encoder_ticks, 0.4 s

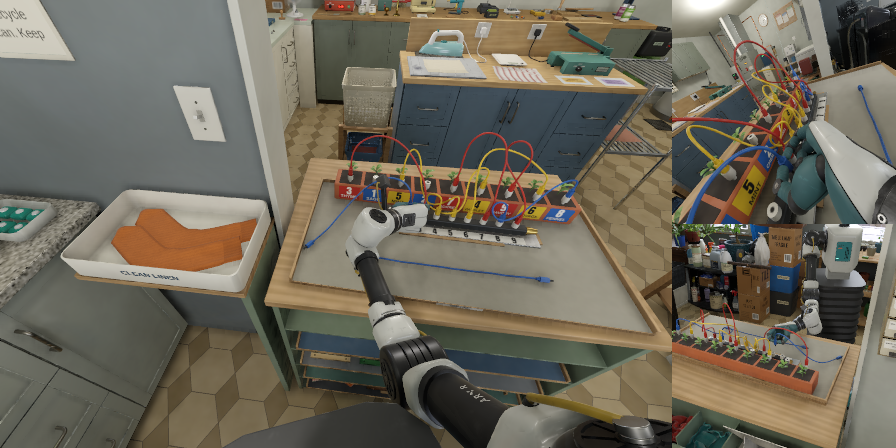R joints 28 -1 62 -67 -65 150, 622 -366 94, 81 -34 -49, -36 -93 4, 1, tips 18 35 106, 19 58 107, 7 45 62, -10 42 56, -22 42 51. Torso joints 381. Base. Head -13 45. Camera 80 -21 644, 67 -16 -72, -23 -97 0
2366,2040,2757,1281,1311,3756,1,18,35,106,19,58,107,7,45,62,-10,42,56,-22,42,51,381,0,0,2048,1900,2560

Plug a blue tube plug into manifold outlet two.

2429,2055,2632,1270,1339,3834,0,19,44,101,20,49,102,7,45,62,-11,43,56,-21,42,52,381,0,0,2048,1899,2560
